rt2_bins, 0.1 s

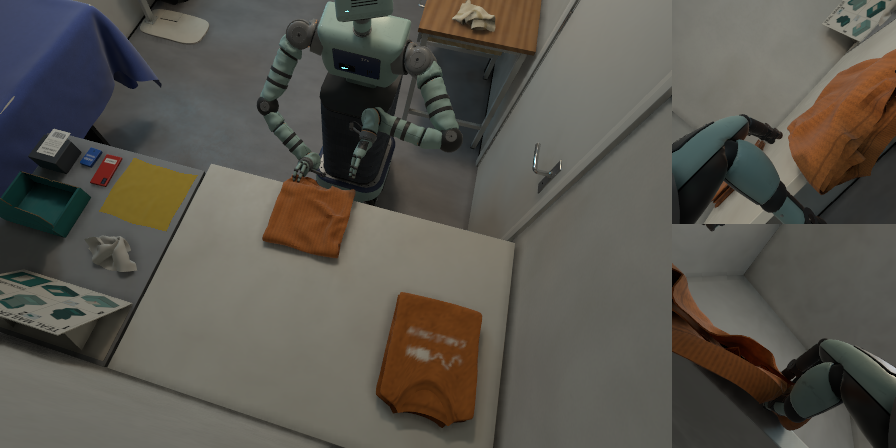R 579 -91 6, 100 0 8, -8 1 100, 3, tips 13 26 105, 19 42 105, 1 42 106. L 497 115 61, 51 -1 -86, -86 0 -51, 81, tips 13 17 100, 17 -92 103, 4 -96 102. Base. Camera 1285 292 1315, -40 -13 -91, -32 95 1

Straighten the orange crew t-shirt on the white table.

0 128 128 128 128 128 128 255 128 128 128 128 128 128 128 128 128 126 128 126 128 118 128 0 128 128 128 128 128 128 128 128 128 128 128 128
